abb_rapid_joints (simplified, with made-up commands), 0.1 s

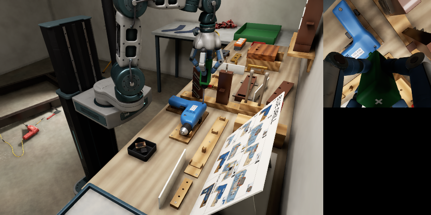R joints 9 -69 1 102 7 76 39, 409 253 241, 4 1 -100, 97 23 4, 34, tips 0 -25 155, 26 0 156, 0 28 156, -28 0 156. Torso joints 575. Base. Camera 803 -538 624, -53 65 -55, 79 61 -3
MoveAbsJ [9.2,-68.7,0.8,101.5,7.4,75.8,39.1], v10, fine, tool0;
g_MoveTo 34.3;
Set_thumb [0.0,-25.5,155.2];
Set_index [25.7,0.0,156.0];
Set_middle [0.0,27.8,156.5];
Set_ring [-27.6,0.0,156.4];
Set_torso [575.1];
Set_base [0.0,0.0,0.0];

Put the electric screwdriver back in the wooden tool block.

MoveAbsJ [8.7,-68.6,0.0,100.4,8.9,77.2,37.7], v50, fine, tool0;
g_MoveTo 19.7;
Set_thumb [0.0,11.2,130.3];
Set_index [-25.3,0.0,110.7];
Set_middle [0.0,-25.5,110.8];
Set_ring [25.3,0.0,110.9];
